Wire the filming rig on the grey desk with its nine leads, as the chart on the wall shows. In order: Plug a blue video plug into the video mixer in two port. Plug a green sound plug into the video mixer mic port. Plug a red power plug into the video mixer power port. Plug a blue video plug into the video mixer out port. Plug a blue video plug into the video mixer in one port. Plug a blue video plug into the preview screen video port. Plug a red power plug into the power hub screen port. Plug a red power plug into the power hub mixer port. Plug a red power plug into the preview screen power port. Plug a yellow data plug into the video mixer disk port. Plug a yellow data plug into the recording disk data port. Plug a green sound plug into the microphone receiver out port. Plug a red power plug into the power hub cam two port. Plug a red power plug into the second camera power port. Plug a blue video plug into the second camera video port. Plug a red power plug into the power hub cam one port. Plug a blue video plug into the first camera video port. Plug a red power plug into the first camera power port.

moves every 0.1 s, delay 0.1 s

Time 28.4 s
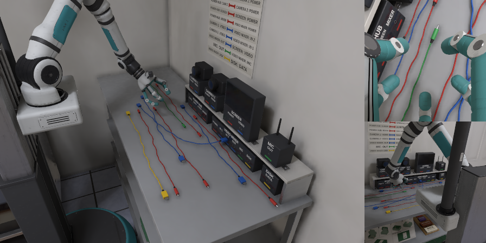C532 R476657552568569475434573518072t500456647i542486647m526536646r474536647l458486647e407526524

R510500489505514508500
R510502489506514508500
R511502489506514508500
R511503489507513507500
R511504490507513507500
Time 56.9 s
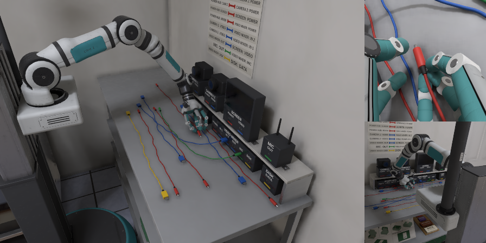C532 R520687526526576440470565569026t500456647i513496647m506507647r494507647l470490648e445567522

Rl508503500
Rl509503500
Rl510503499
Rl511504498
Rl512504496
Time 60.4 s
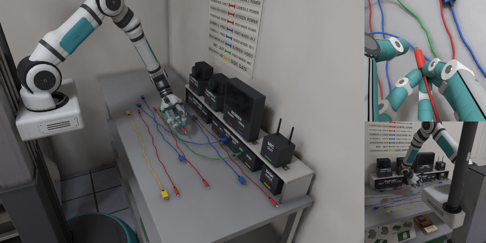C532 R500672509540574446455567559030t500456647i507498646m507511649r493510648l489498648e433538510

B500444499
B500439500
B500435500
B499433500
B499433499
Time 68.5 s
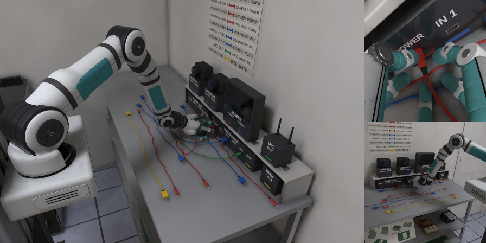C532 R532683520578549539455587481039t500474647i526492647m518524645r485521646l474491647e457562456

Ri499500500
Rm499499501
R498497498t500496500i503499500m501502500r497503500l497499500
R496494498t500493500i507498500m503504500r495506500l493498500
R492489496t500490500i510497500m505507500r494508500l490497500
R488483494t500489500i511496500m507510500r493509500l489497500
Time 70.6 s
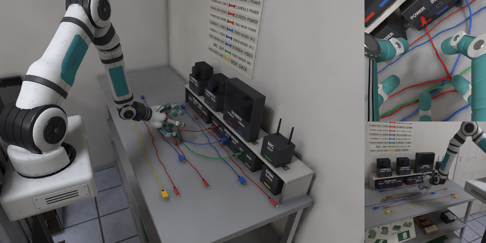C532 R495663504578549539455587481072t500456647i541487646m526536646r474536646l458487647e436535450

B500508500
B500517500
B500526500
B500535500
B500542500
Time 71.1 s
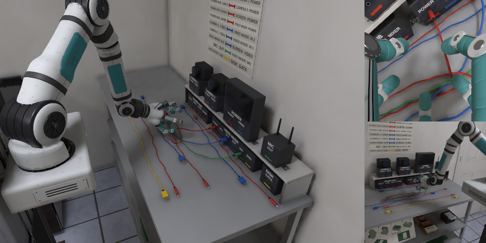C532 R492663512578549539455587481072t500456647i541487646m526536646r474536646l458487647e433536457

B500547500
B500552500
B500555500
B500556500
B500556499
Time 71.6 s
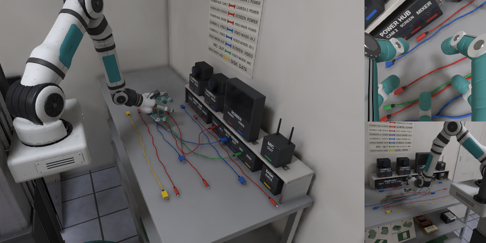C532 R480663538578549539455587481072t500456647i541487646m526536646r474536646l458487647e422536481

B500554499
B500551500
B500546500
B500540500
B500532500
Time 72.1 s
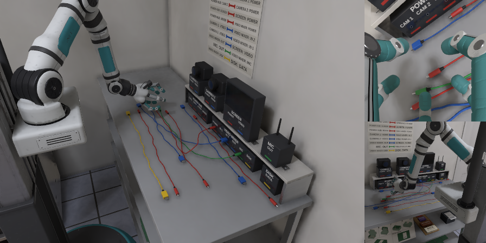C532 R470663564578549539455587481072t500456647i541487646m526536646r474536646l458487647e411535508

B500524500
B500515500
hold
hold
hold
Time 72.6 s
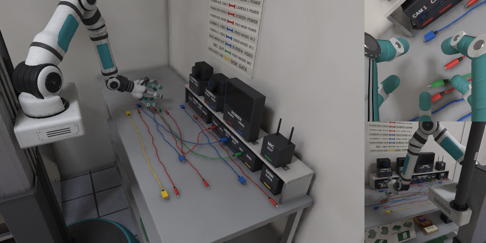C532 R466663572578549539455587481072t500456647i541487646m526536646r474536646l458487647e407535518

hold
hold
hold
hold
hold
R509491504495501504500t500504500i497501500m498498500r502497500l504501500
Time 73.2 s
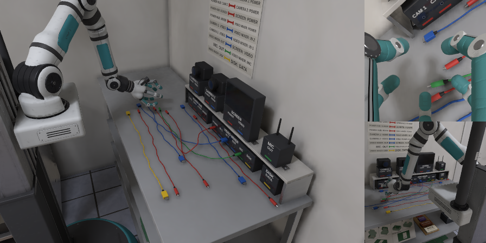C532 R466663572578549539455587481072t500456647i541487646m526536646r474536646l458487647e407535518

R520486510491502509500t500505500i496501500m497496500r503496500l505501500
R530493514492502511500t500505500i496501500l505501500
R537506516494502510500t500505500i496501500m497496500r503496500l505502500
R539515517496502509500t500505500i496502500m497496500r503496500l505502500
R537520515498501508500t500505500i496502500r503496500l505502500
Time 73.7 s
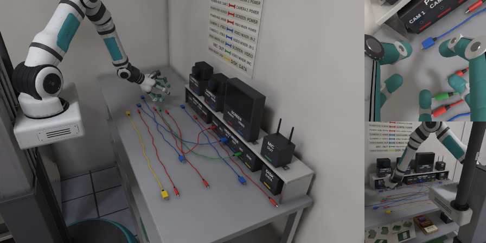C532 R478662578571563530443577473062t500462647i537488646m523532646r477531646l464488647e412534514

R535523513500500507500t500505500i496501500m497496500r503496500l505501500
R531523511500500506500t500505500i496501500r503496500l505501500
R518519506t500505500i496501500m497496500r503496500l505502500
R505514501t500505500i496501500m497496500r503496500l505502500
R499506499t500505500i496501500r503496500l505502500
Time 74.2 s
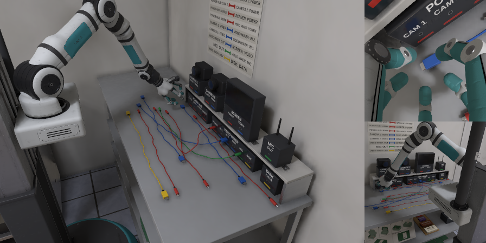C532 R495675586564572527434569471047t500470647i531490646m519526646r481525646l471490647e424547518

R499501498t500505500i496501500m497496500r503496500l505502500
Rt500505500i496502500m497496500r503496500l506502500
Rt500505500i496502500m497496500r503496500l506502500
Rt500505500i495502500m497496500r503496500l506502500
Rt500505500i495501500m497496500r503496500l506502500
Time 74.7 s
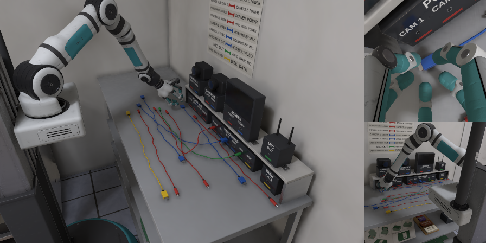C532 R495677586564572527434569471032t500478647i526492647m515521647r486520647l479493647e424548519

Rt500505500i495501500m497496500r503496500l506502499
Rt500505500i495501500m497496500r503496500l506502499
Rt500505500i495502500m497496500r503496500l506502500
Rt500506500i495502500m497496500r503496500l505501500
Rt500506500i495502500m497496500r503495500l505501500
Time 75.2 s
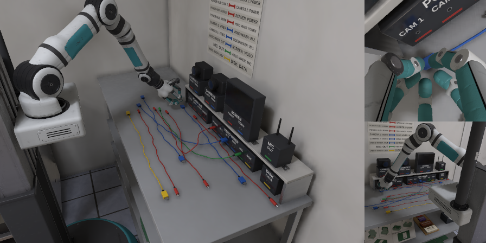C532 R495677586564572527434569471018t500486647i519494647m511515647r490514647l487496647e424548519

Rt500506500i495502500m497496500r504495500l506502500
Rt500507499i495502499m497495499r504495499l507502501
Ri494502500m496495500r504494499l508502501
R505502501i494501500m496495500r505492501
R515511506501500500500i493502499m496495500
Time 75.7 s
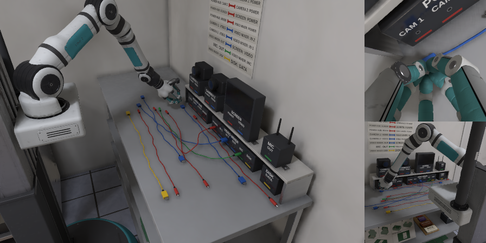C532 R495677586564572527434569471006t500491649i513496647m508510647r494511648l490498651e424548519

R523517508i491503501m495493501
R523516508t500508496i491503496m495494496r506489494l512502495
R516511506t500508496i492503493r507489494l511503495
R506507501t500507496i493503493r507490495l510503495
R500506498r507490495
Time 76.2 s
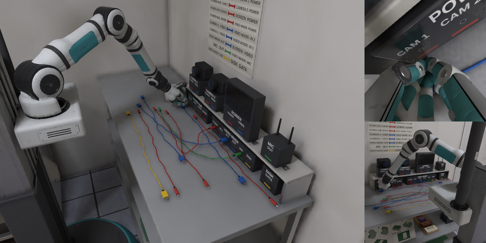C532 R505685591564572528434569472003t500491649i511496650m506507650r495509652l491498651e430559521

R497506498i492503495m495494495r507490495
R494507496t500507496r508490495l510504495
R488506494
R484505492r508493495
R483504492l510506495
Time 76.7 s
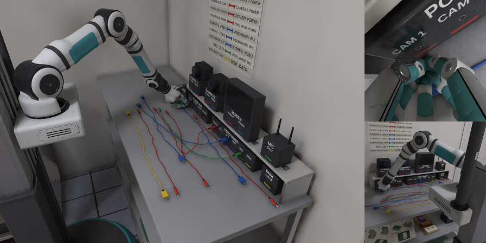C532 R504686590564571528434570472000t500490649i512494649m507504647r496504650l490496652e430560522

R482504492i492506494
R482504492t500507495l510506495
R486501493i492506494m494499498l510506495
R493495495i493507495m495499498l509505494
R496484496r505495497
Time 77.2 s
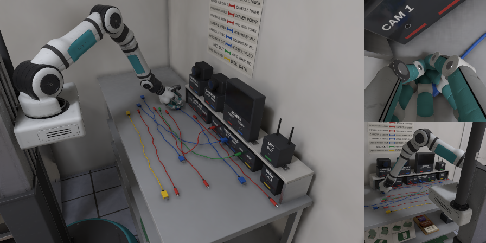C532 R496686587564571528434570472000t500490648i513493649m508502646r498503649l489496652e427556522

R493470496i493506495m495498497l508505494
R491468496
R495483497r504493496
R499496498t500506497i494505495m496497497
Rr503493496l508504495
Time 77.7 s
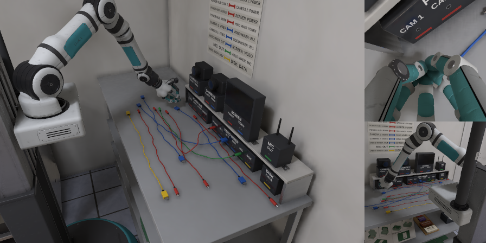C532 R493676586564572528434570472000t500492647i514494648m509505646r498505650l489498651e424547519

Ri494505496l508503496
R495495496504506501500t500503498i497504497m499498498r501495497l505502497
R487488491511518505500t500487501i511500500m508510501r492508501l490497501
R482484487516526507500t500473501i527494500m518524501r480524500l471491499
R482484486517529507500t500467500i531492499m521528500r477529497l462488498
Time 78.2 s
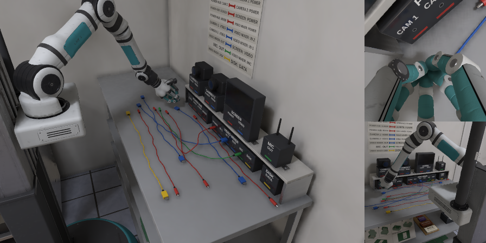C532 R491674584564572525429569486004t500490646i516494647m510507646r497506650l486498651e422544518

R483487487518530507500t500475499i523493499m514522500l474492496
R484488487518531507500i511496500m506512500l488496497
R485489488517530507500i503498500m501505500l498498498
R486490489517530506500t500499500i499499500m499502500l501499499
R487491490517531505500
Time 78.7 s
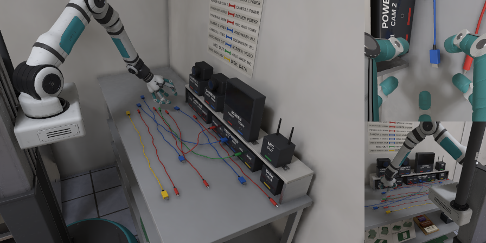C532 R483667577565575513430552549073t500455647i545487647m529535647r474535647l454487647e415537515

R488493490516531505500m499500500l501500500
R490494492516531504500i499500500m499500500l501500500
R491495492516531504500i499500500
R492496493516531504500i498500500l502500500
R494496495515531504500m499500500
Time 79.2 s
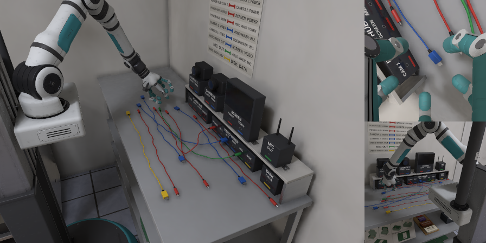C532 R477664572561579500470523593073t500455647i544486647m527536647r474535647l456487647e412534514

R496497497515531503500
R497499497515531503500t500501500
R498500498514532503500
R500500499514532503500
R501501500514532503500
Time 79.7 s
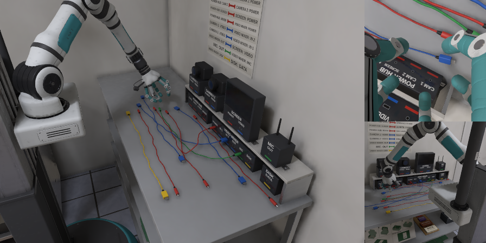C532 R474663570551585489529495595073t500456647i542486647m526536647r474535647l457487647e413534515

R503501501513532503500
R505502503513532503500
R507502503513533503500
R508503503512533503500
R510503504512532503500
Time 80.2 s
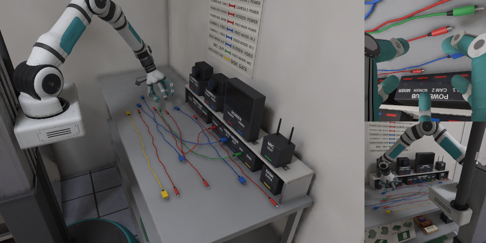C532 R476665572537592484580478556073t500456647i542486647m526536647r474535647l457487647e417538516

R512504505512532503500
R514504506511533504500
R515505506511533505500
R517505506511533505500
R519506506510533504500
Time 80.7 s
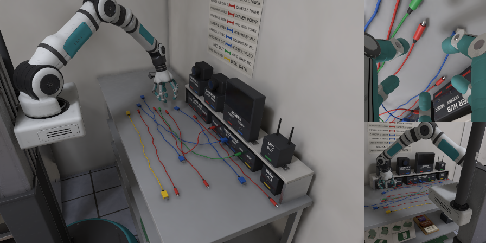C532 R483668576519597486598480492073t500456647i542486647m526536647r474535647l457487647e426545516

R521507506510533505500
R523507506510533506500
R525508505510533506500
R521509504508526505500
R510511501504513503500
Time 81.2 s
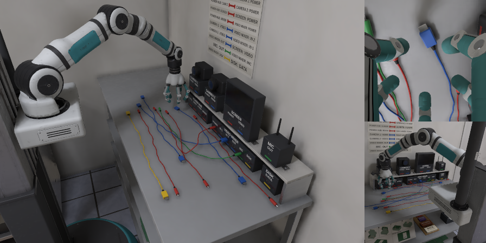C532 R494673581502600497574497432073t500456647i542486647m526536647r474535647l457487647e437557515

R501509500
R498504499501500499500
hold
hold
R500499499
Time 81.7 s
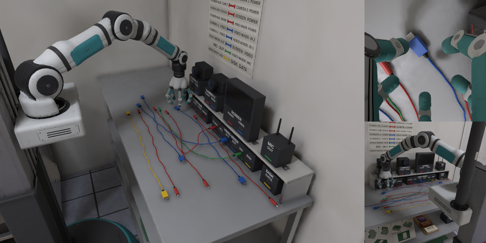C532 R497677581499600501565501424073t500456647i542486647m526536647r474535647l457487647e439561515

Ri491503502m493491501r507492501l509502502
Ri492503502l508502502
Ri492503502m493491500r507491500l508502502
Ri489504500m495493499r505493499l511503500
Ri488504499l512504499
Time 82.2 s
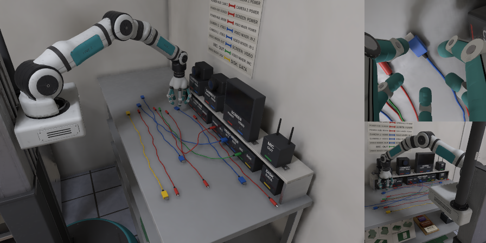C532 R497677582499600501565501424059t500456647i535489649m520528648r480528648l465489649e439561515

Ri487504498l513504498
Ri491503498l509503498
hold
hold
hold
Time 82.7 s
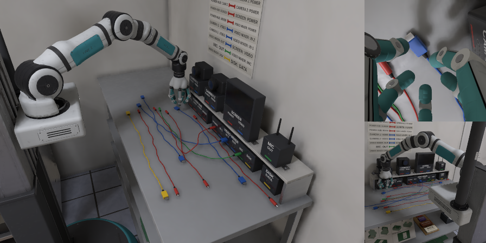C532 R497677582499600501565501424052t500456647i520494647m517524647r483524647l480493647e439561515

R500507498500499500500
R500515497
R500519497500499500500
R499517497500499500500
R499513497
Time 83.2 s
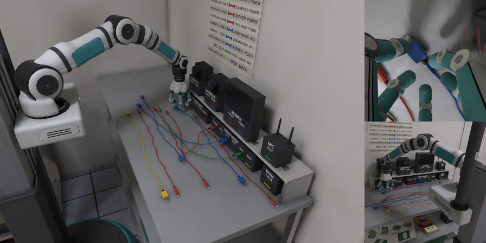C532 R497684581499600501566501425052t500456647i520494647m517524647r483524647l480493647e440565516

R499508498
R498506500
R498505501
R498503501
hold
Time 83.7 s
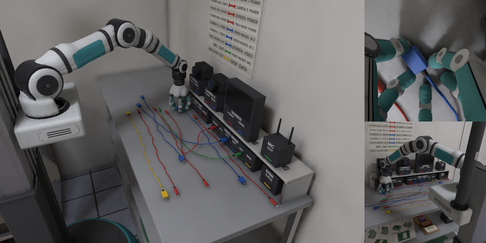C532 R497688581499600501567501425052t500456647i520494647m517524647r483524647l480493647e441569517

hold
hold
hold
Rm495493500r505493500
Rm495493501r505493501
Rm495493501r505493501
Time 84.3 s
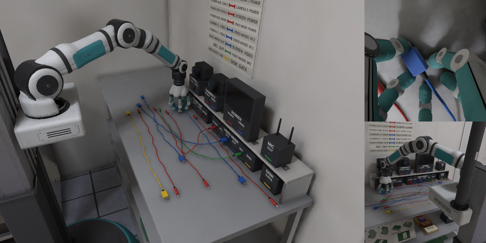C532 R496688581499600501567501425050t500456647i520494647m516522647r484522647l480493647e441569517

Rm495493500r505493500
Rm495493500r505493500
Rm495493500r505493500
Rm495493499r505493499
Rm494492497
